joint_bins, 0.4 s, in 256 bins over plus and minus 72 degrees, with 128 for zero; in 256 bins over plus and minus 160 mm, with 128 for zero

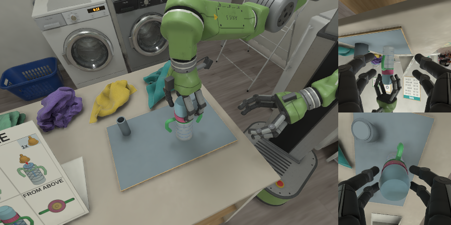R joints 6 3 62 44 127 138 38, 558 -248 156, 1 0 -100, 11 99 0, 56, tips 18 -37 146, 18 36 146, -18 36 147, -18 -36 146. L joints -45 -18 -2 116 158 42 92, 418 -101 97, 69 -54 -48, 61 79 0, 76, tips 19 46 147, 18 -46 147, -18 -46 147, -18 46 147. Torso joints 785. Base. Camera 802 7 563, -38 -51 -77, -75 66 -7

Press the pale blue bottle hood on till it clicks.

128 127 136 122 127 129 127 115 128 128 128 128 128 128 128 128 128 128 128 128 128 128 127 129 128 128 128 154 128 128 128 128 128 128 128 128 128 128 128 128 127 128 128 128
